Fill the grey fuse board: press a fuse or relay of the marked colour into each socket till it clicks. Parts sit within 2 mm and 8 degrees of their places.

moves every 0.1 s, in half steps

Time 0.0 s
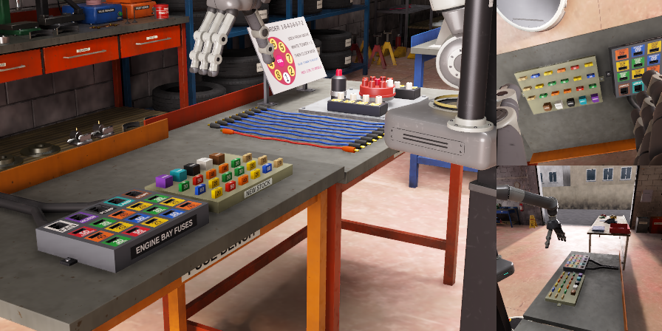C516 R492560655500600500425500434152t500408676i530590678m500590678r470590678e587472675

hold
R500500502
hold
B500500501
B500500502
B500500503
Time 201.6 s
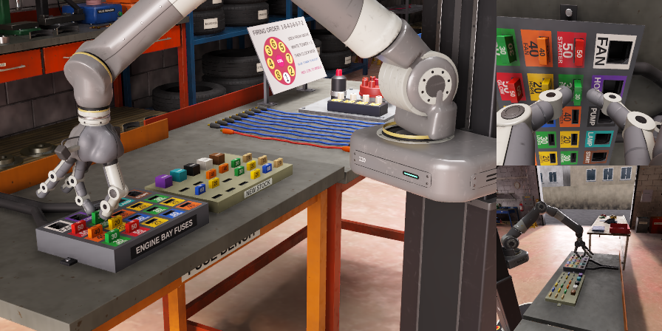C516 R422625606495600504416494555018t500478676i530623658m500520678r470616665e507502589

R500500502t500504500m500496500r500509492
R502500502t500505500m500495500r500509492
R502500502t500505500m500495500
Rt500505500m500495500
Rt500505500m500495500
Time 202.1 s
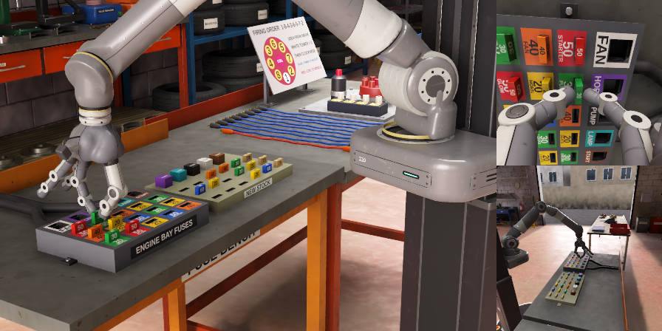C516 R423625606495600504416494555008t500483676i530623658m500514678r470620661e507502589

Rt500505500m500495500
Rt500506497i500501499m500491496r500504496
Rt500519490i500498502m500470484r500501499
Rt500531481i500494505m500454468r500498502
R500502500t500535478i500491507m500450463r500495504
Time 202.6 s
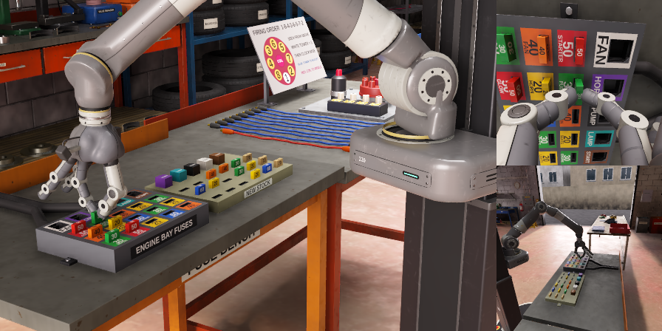C516 R423625606495600504416494555002t500486675i530619662m500512677r470617663e507502589

R500502500i500490507m500450463r500494505
R500502500t500534480i500493505r500493505
R500506500t500533480i500497502r500494504
R502510500r500496503
R502514498
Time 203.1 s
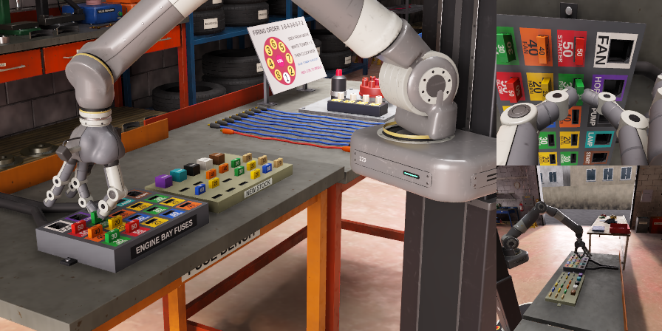C516 R423625606495600504416494555001t500487674i530605672m500512677r470606671e507502589

R502520498
R504524497
R504528497
hold
hold
R504528499
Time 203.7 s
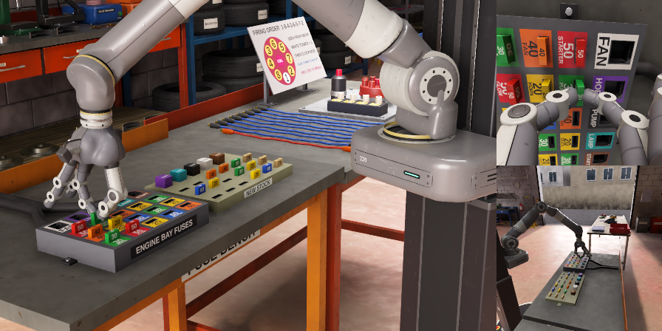C516 R423626606494600504417493555001t500488674i530605672m500512677r470608670e507502589

R506530497
R506532497
R506534497
hold
hold
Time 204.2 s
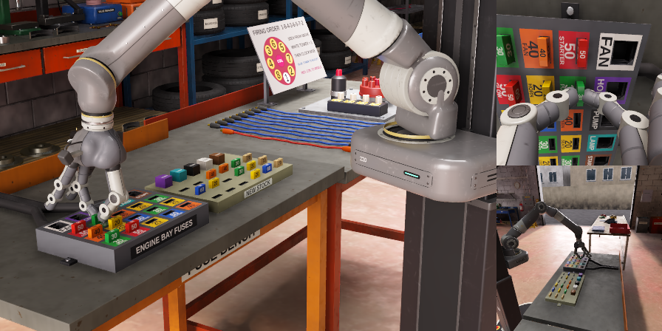C516 R423627606494600504417493555001t500488674i530605672m500513676r470608670e507502588

hold
R502520500t500525487i500502499m500460476
R502516500t500509496i500501500m500485494
R500510500t500499500m500500501
R500506500t500498500m500501500
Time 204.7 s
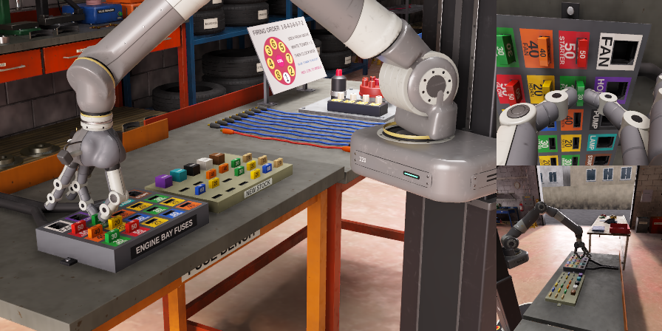C516 R423627606495600504416493555005t500486674i530605672m500514677r470608670e507502588

R500504500t500497500m500502500
R498496500t500497500m500502499
R498486500t500497500i500502499r500501499
R503474504t500497500
R517470520
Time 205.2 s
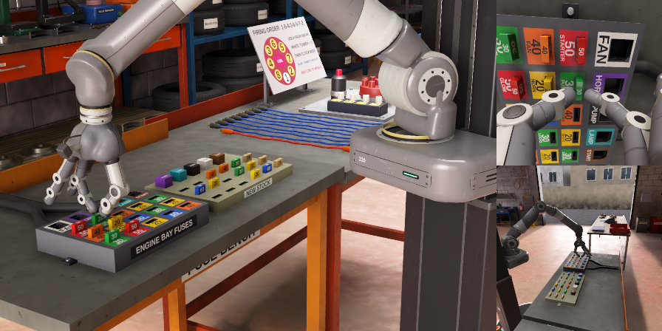C516 R424623607495600504416494555011t500483674i530606672m500517677r470606672e508501589

R533472539t500497501i500509494m500502501r500507495
R546482560t500497501i500513490r500514490
R558492574500500500500i500512491m500503501r500513490
R565498581t500497501i500511491m500502501r500509493
R565500581500500502500i500507494r500505496
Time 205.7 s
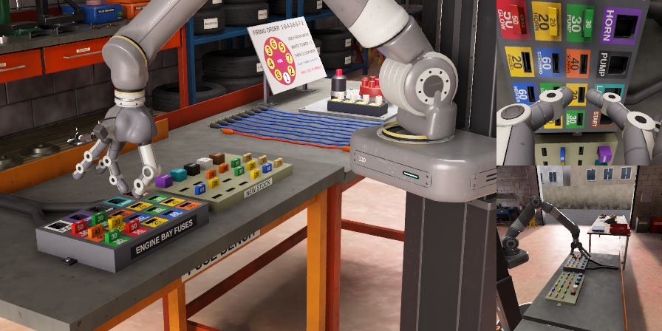C516 R439620625494600504416493555016t500479675i530620661m500519678r470615666e516491597

R563502579t500498501i500505495r500506495
R563500579502500500500i500503497r500505496
R564500581r500505496
R565500581r500505496
R565500581r500505496
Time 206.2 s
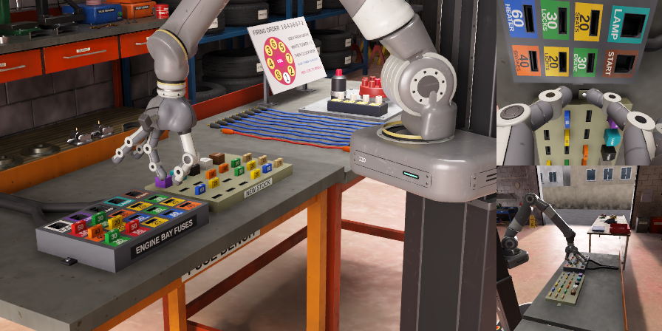C516 R457620648493600504416492554018t500478676i530624657m500520678r470620661e524484608

R564500581r500505495
R563500579502502500500
R563502579502500502500r500504496
R561512575
R553526566
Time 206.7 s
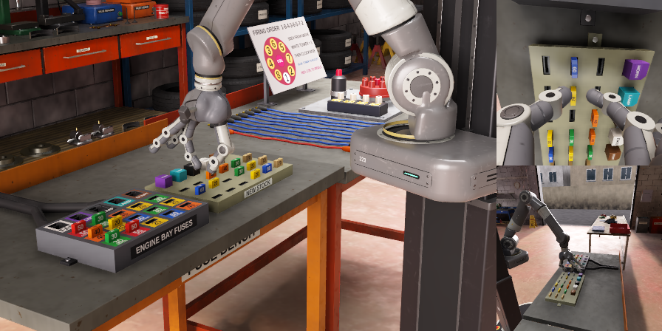C516 R474622669492600505416491554018t500478676i530624657m500520678r470621660e530481619

R533538541
R515544516r500505496
R503534504
R500520502
R500508500r500501499
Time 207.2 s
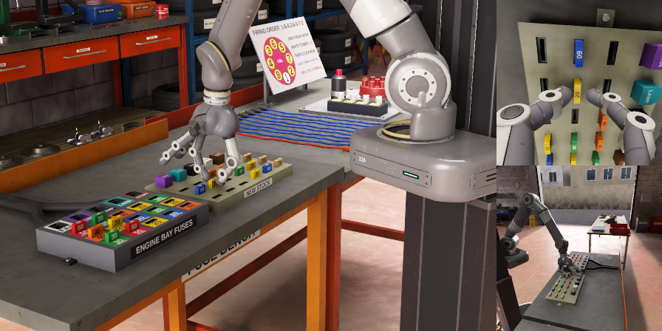C516 R477630674493600505416491554018t500478676i530624657m500520678r470625656e526485625

R500502498500502502500
hold
hold
R500502500t500504500m500496500
Rm500495500
Rt500505500m500495500
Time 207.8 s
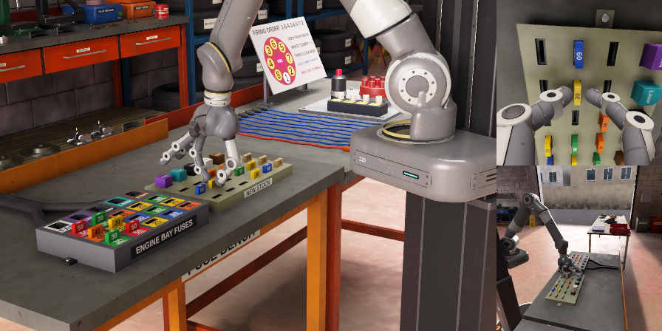C516 R477631673492600505417490555014t500480676i530624657m500517678r470625656e526485625

Rt500505500m500495500
Rt500504500m500495500
Rt500505500m500495500
Rt500502499m500496498r500499501
Rt500506497i500496504m500490495r500496504
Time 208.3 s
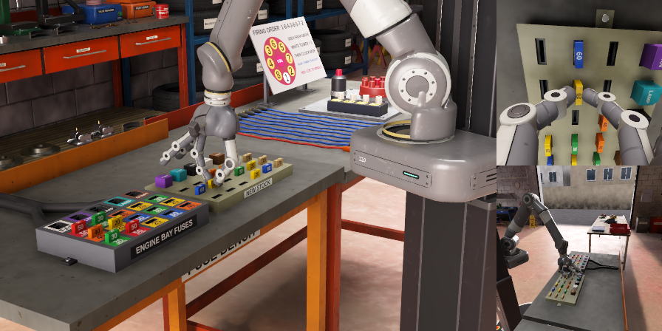C516 R477630673492600505417490555006t500484676i530624657m500513678r470625657e526485625

Rt500509495i500493506m500484492r500493506
R500498500t500511495m500483492r500492507
R500486500i500492506r500490508
R500472500i500492506m500484493r500492506
R499458496i500492506r500493505
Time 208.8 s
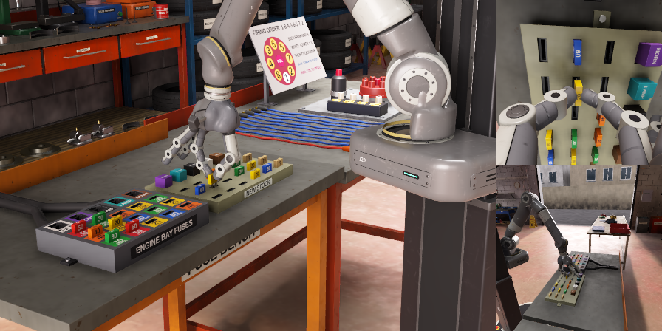C516 R477626673492600505417490555004t500485675i530614666m500512677r470612667e527483624

R496454488i500492505
R484460462i500492505r500496502
R471470434500500498500i500492505r500497502
R462484413i500492505r500496502
R458496403i500493504r500495503
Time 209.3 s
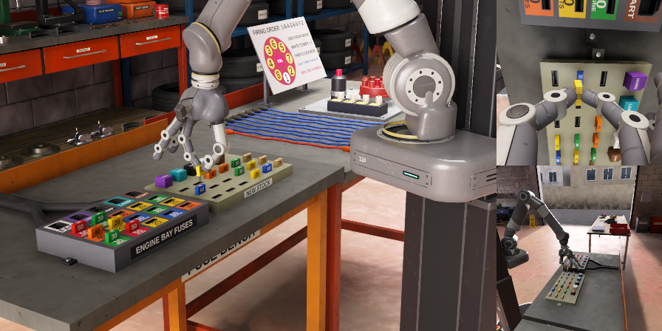C516 R470618657492600505417491555004t500485675i530602673m500512677r470606671e532479614

R458500401
R458500401498498498500i500498501r500496502
R458500401
R458500401
R460500401i500499500r500497501
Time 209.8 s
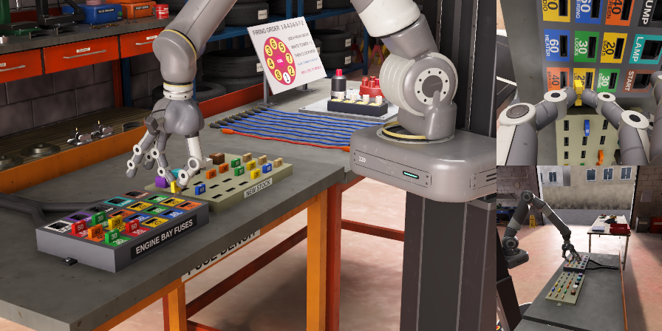C516 R458618630493600505417492554004t500485675i530599675m500512677r470601674e530481602

R458500403
R459500407498500498500i500499500r500496502
R462502415i500497501r500496502
R472512436
R483524458
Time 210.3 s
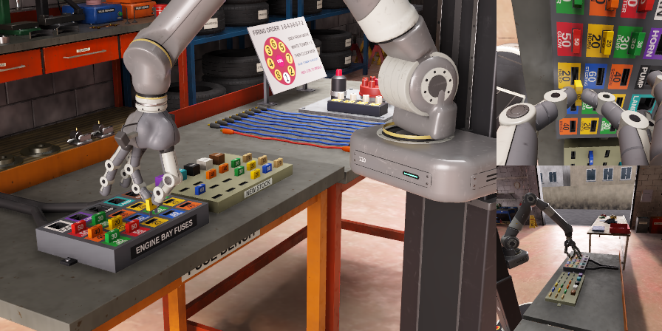C516 R449620607494600504416493554004t500485675i530596676m500512677r470596676e526485592

R493522481
R497514496
hold
R500502500
hold
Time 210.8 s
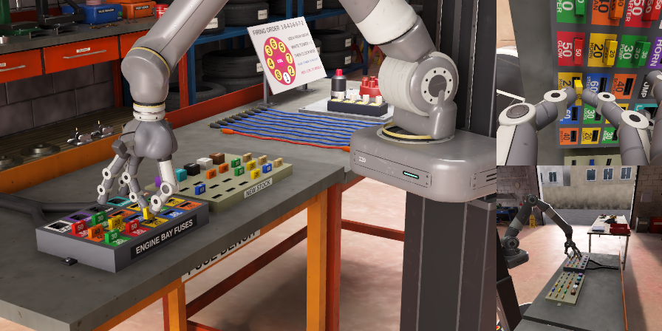C516 R448623606494600504416493554004t500485675i530595676m500512677r470595676e524487590

hold
R500504502t500514494i500501499m500479490r500501499
R500508500t500525487i500504498m500464478r500504498
R502510498t500534480i500503499m500451465r500503498
R504510497i500501500r500501500
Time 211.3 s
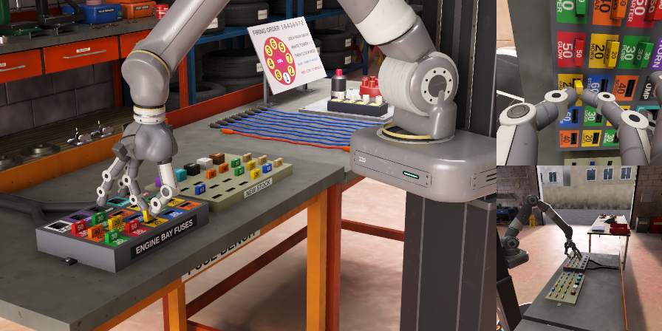C516 R448624606494600504416493554002t500486674i530598675m500512677r470598675e523487590

R506512497t500533480i500498501m500451465r500498501
R506516497i500497501
R504518497r500497501
R504520497
R506524497
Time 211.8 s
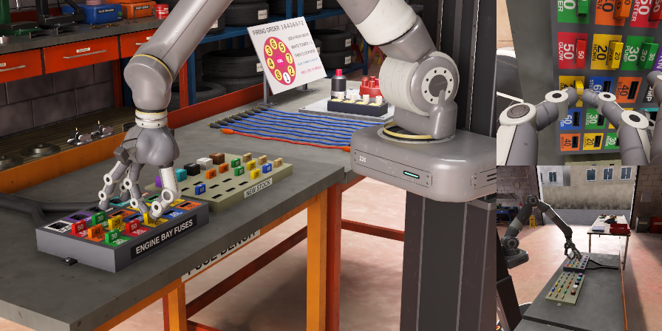C516 R449626606493600504417492554001t500487674i530595676m500512677r470595676e522488590

R506528497
hold
hold
R504516499t500525487i500499500m500460476
R502512500t500509496i500499500m500485494
R502508500t500499500i500501500m500500501
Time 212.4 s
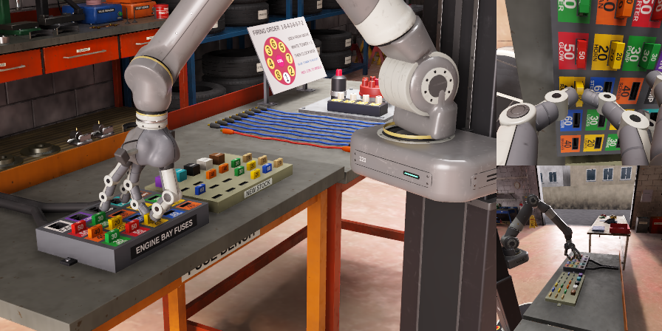C516 R449627606493600504417492554003t500486674i530594676m500513677r470594676e522488590

R500506500t500498500i500501500m500501500
R500502500t500497500m500502500
R500496500t500497500m500502499
R500486502t500497500
R501474506
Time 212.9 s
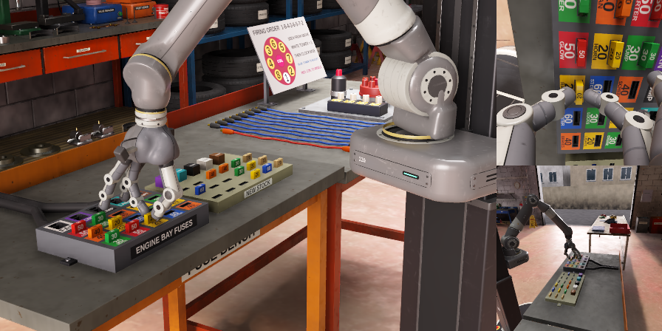C516 R449625606494600504416493554010t500482674i530596676m500516677r470594676e523488590

R508470523i500507497m500502500r500507497
R517472544t500498501i500516491m500503501r500518490
R525482569502500500500t500497501i500520489m500503501r500520489
R532494586i500518488r500518488
R535500592500500500500t500497501i500514489m500502501r500514489
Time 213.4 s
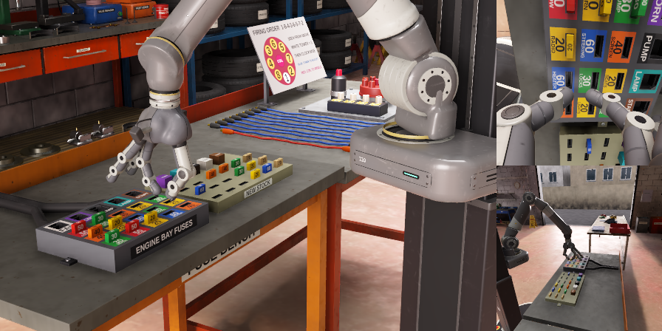C516 R455620623494600505416492554015t500480675i530616664m500519677r470615665e527483597

R535500594t500498501i500509492r500510492
R533500592500500502500i500507495r500507494
R533500590r500504497
R535500592
R533502592502502500500
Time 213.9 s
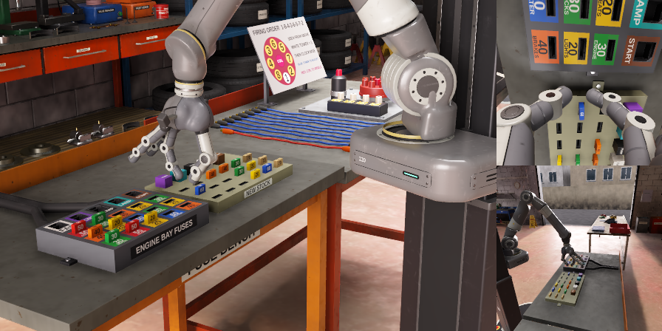C516 R465620649493600504416491554018t500478676i530624657m500520678r470625657e530481609

R532512584
R528526573502500502500
R517538546
R509544521
R503534506
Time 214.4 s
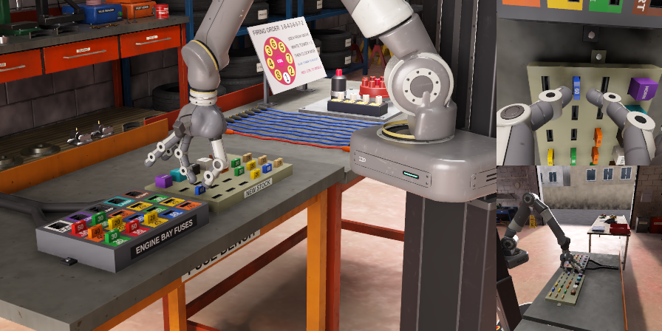C516 R470629662492600505417491554018t500478676i530624657m500520678r470625657e525484618

R500520500
hold
hold
hold
R500502500t500504500m500495500
hold
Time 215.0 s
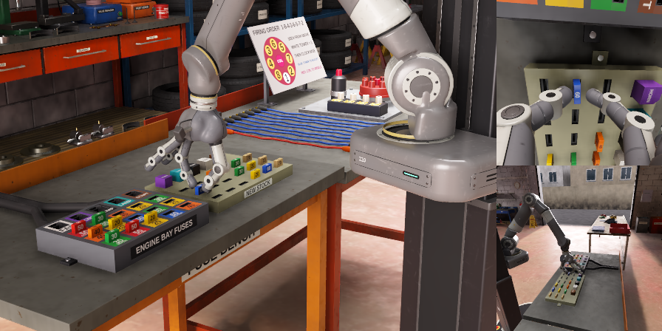C516 R470630662492600506417490554015t500479676i530624657m500518678r470625657e524485619

Rt500504500m500495500
Rt500504500m500495500
Rt500504500m500495500
Rt500504500m500495500
Rt500501499m500496498
Rt500505497i500496504m500490495r500497502
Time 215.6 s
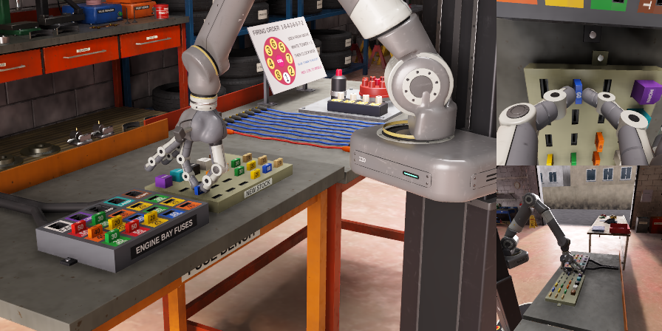C516 R470630662492600506417490554006t500483676i530624657m500513679r470625657e524485619

Rt500509496i500493506m500484492r500493506
R502498498t500511495i500493506m500484492r500492507
R502486498t500511496i500492506r500492506
R500472500i500492506m500485493r500492506
R498460498i500492506r500492506
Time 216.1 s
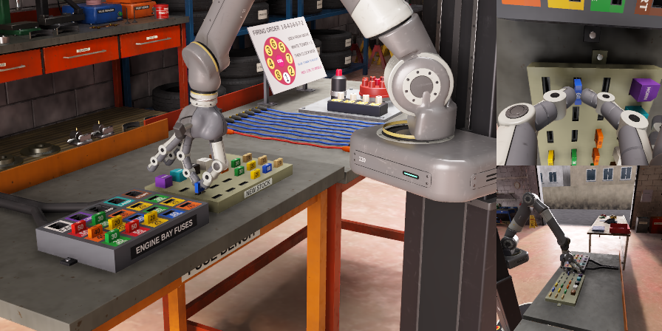C516 R470627662492599506417490554004t500484675i530615665m500511677r470614666e526484618

R494454491i500492505r500492505
R481460467i500492505r500492505
R464470441500500498500i500492505r500495503
R451484423i500492505r500494503
R446494415500500498500
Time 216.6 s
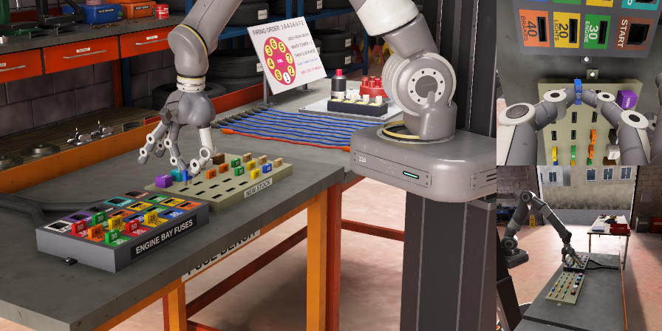C516 R463618650492600505417491555004t500484675i530603673m500511677r470605672e529481610

R448500413r500495503
R448500413498500498500r500495503
R448500413
R446500413r500498501
R448500417
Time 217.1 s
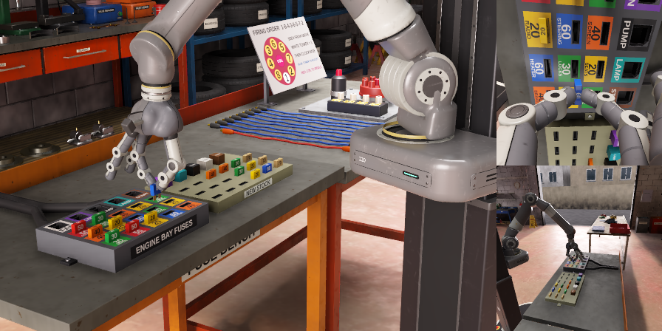C516 R448618626494600505417492555004t500484675i530600675m500511677r470598675e524485599

R454504424
R465514443498500500500
R478524463
R489522483
R497514494
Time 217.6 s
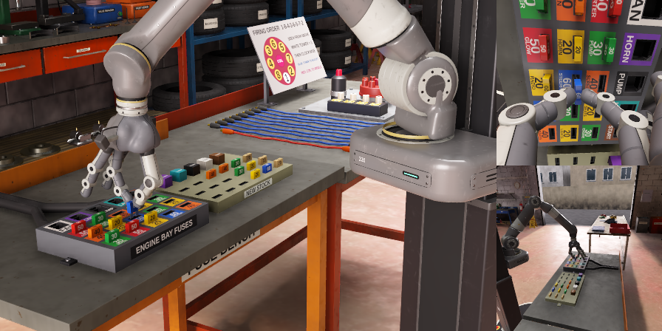C516 R439622612494600504417493555004t500484675i530600675m500511677r470598675e518491593

hold
hold
hold
hold
R500504502t500519491i500502498m500472486r500502499
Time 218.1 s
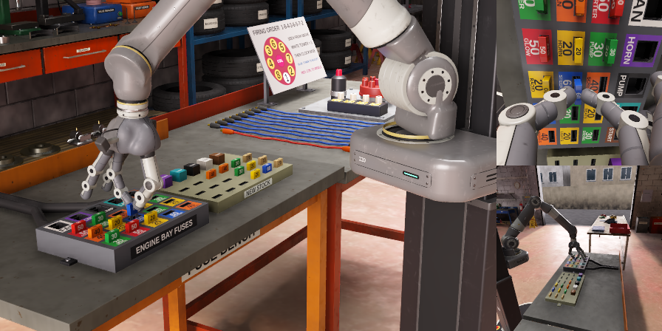C516 R439623612494600504417493555004t500484675i530600675m500511677r470598675e518491593

R500508500t500530483i500503498m500457472
R502510500t500534479i500501499m500452465r500501499
R502510500i500497501m500452465
R504512497r500499500
R504516497t500532481i500496502m500451465r500497501
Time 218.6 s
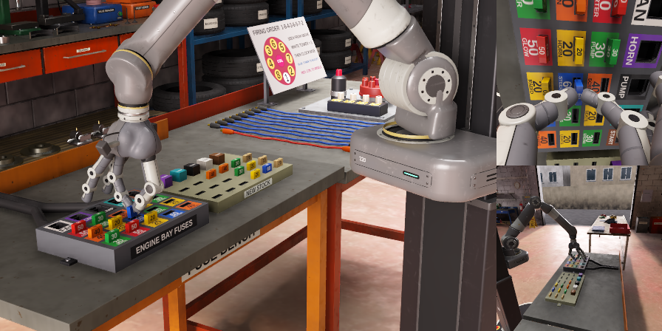C516 R439625612493600504417492555002t500486674i530598675m500511677r470599675e517491593

R504520497i500497502r500496502
R504520497
R506524497
R506528497
R504528497
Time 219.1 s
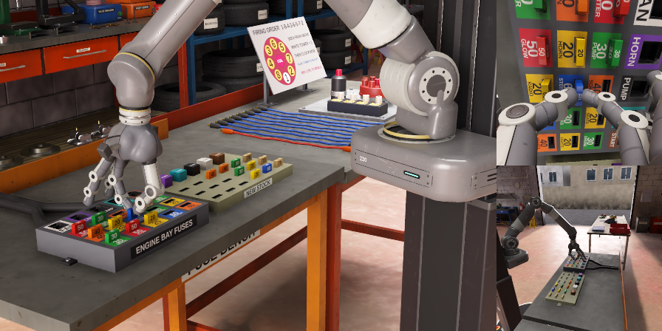C516 R440626612493600504417492555001t500487673i530595677m500511677r470595676e516492592

hold
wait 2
R502516500t500517492m500472486
R502512500t500501500m500499500
R502508500t500499500m500501500
R500506500t500498500m500502500
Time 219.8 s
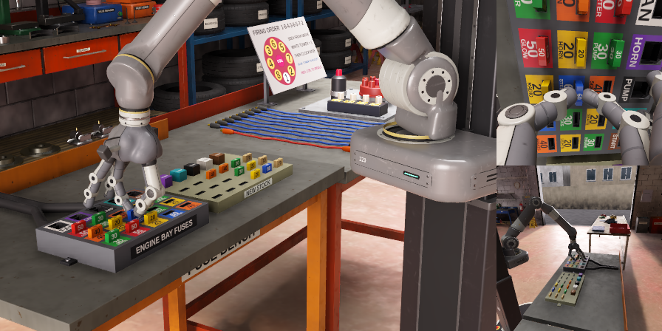C516 R440627612493600504417492555005t500485674i530595677m500513677r470595676e516492592

R498502502t500498500
R498494502
R500484502t500499500
R503474506
R512470522t500500499
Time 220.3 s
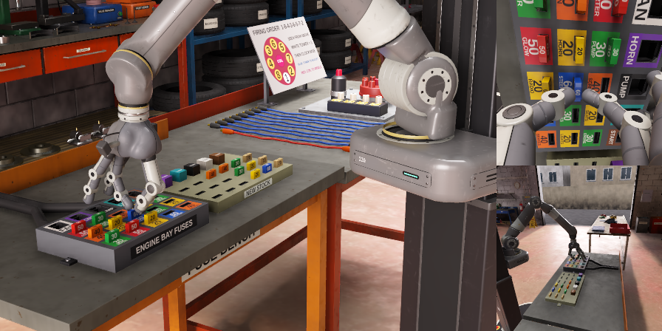C516 R440624613494600504417493555008t500483674i530595677m500514677r470595676e518491593

R521474545t500500501i500511494m500503500r500511494
R532484572t500498501i500517490m500504501r500517491
R536494589i500517490r500517490
R541500595500500498500t500497501i500516489r500516489
R541500593t500498501i500514489m500502501r500511491
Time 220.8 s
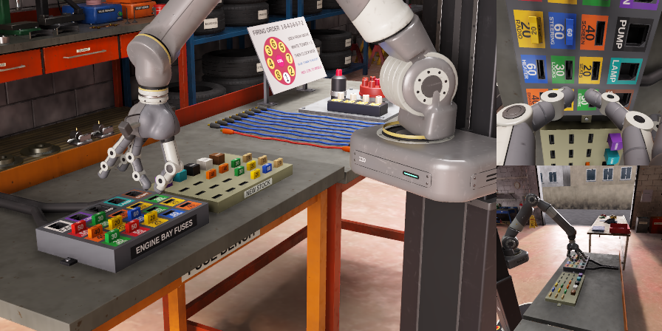C516 R449620633494600504417493555013t500481675i530613666m500517678r470613667e522486603

R541500593t500498501i500511491r500511491
R541500595
R541500595r500505496
R541500593i500502499
R541500593
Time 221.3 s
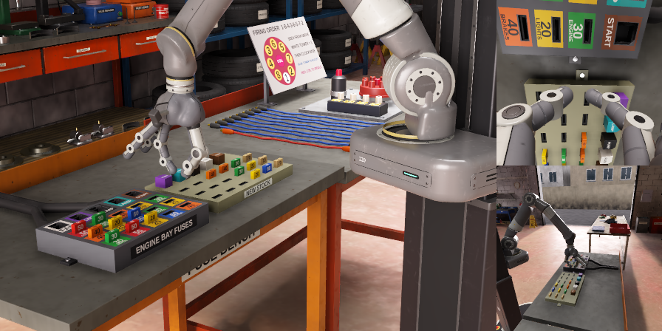C516 R460620659494600504417493555015t500480676i530624657m500518678r470624657e524484615

R541500593
R541500595
R541502593
R538512587
R532524576
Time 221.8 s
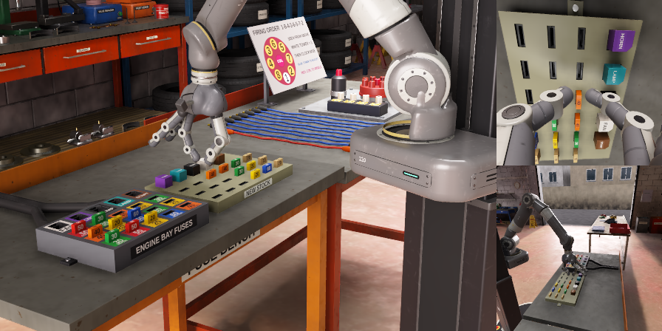C516 R472621684494600503416493555015t500480676i530625657m500518678r470625657e525486628

R522538549500500498500
R511544520
R501534504
R500520500
hold
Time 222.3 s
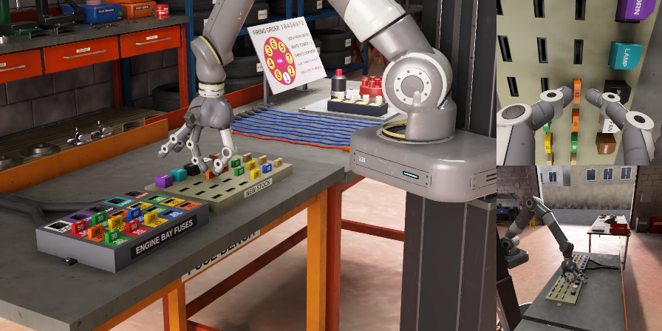C516 R475630691495600503416495555015t500480676i530625657m500518678r470625657e521491635

hold
hold
R500500500
Rt500504500m500495500
R500502500
Rt500504500m500494500
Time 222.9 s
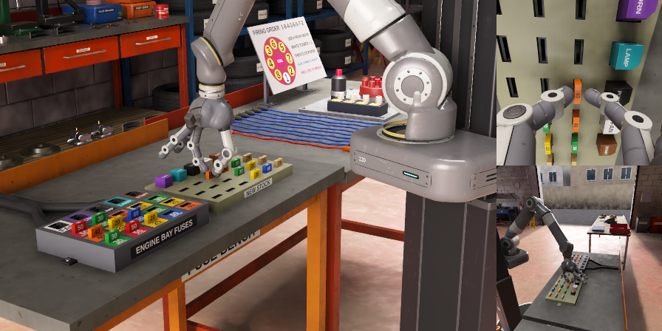C516 R475630691495600503416494555011t500482676i530625657m500516678r470625657e521491635

Rt500504500m500494499
R500500500t500504500m500494499
Rt500502499m500496498
Rt500506497i500496504m500490495r500495505
Rt500510495i500493506m500484492r500493506
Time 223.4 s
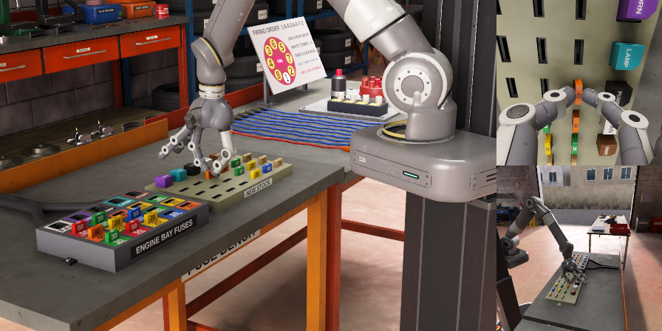C516 R475631691495600503416494555005t500484676i530624657m500512678r470624657e521491635

Rt500511495i500493506m500483492r500493506
Ri500492506m500484493r500492506
R500498500i500492506r500492506
R500486500i500492506r500492506
R500470500i500492505r500492505
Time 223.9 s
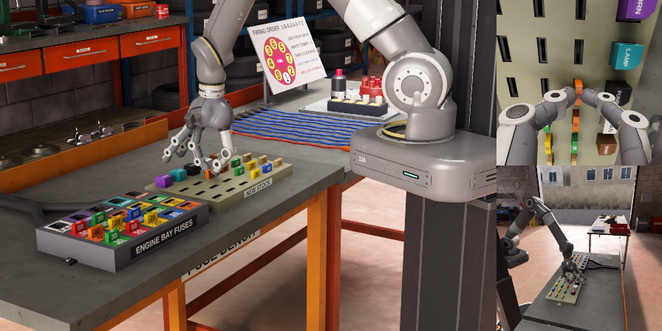C516 R474629691495600503416494555004t500485675i530613667m500512677r470612667e521490634

R499458496i500492505r500492505
R494454489i500493505r500493504
R478460465i500492505r500492504
R462468437i500495503
R451484419i500501499r500494503
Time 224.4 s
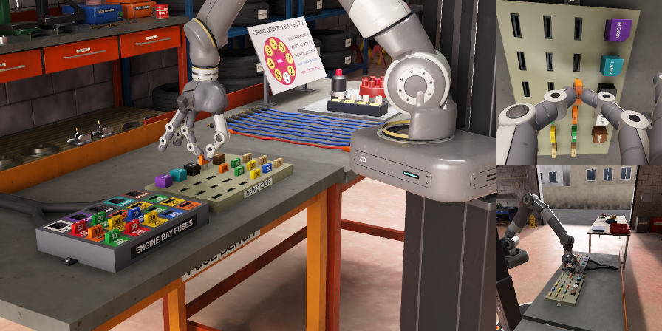C516 R470619683495600503417494555004t500485675i530601674m500512677r470601673e525485627

R445496411i500501499r500494503
R445500409i500499500
R445500408
R445500408i500497501
R445500408i500496502
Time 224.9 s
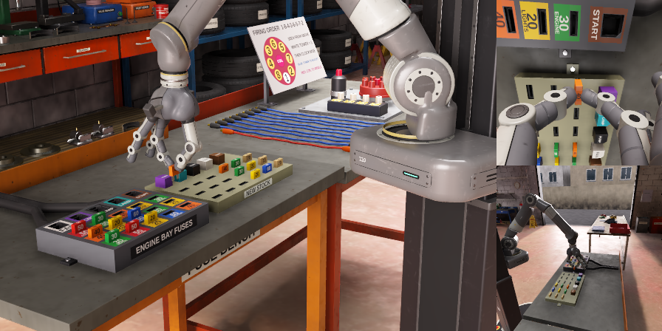C516 R454618658495600503416494555004t500485675i530600674m500512677r470595676e522486614

R445500409
R445500409i500496502
R445500408
R445500409
R448500413
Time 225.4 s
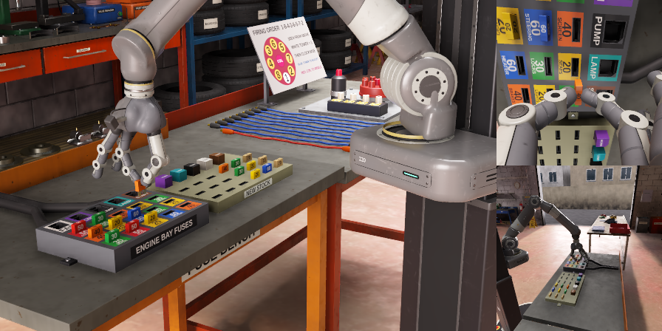C516 R439618633496600503416494555004t500485675i530596676m500512677r470595676e516490602

R451502421
R464514441
R476524461
R489522482
R497514494
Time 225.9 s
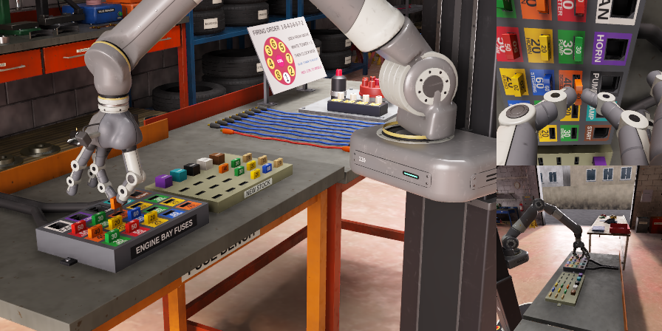C516 R430622618496600504416495555004t500485675i530596676m500512677r470595676e511496596

R500506500
hold
hold
hold
R502502500t500514494i500501499m500479490r500501499
R502506500t500525488i500504498m500464479r500504498
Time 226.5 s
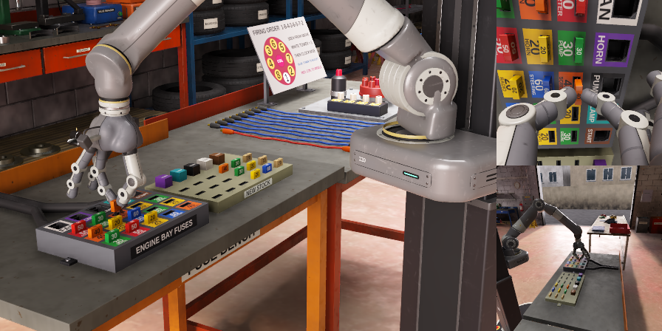C516 R430623618495600503416494555003t500485675i530596676m500511677r470595676e511496596

R502510498t500534480i500503498m500451465r500503498
R502510498i500501500r500501500
R504512497i500498501m500451464r500498501
R504516497i500497501m500450464
R504518497
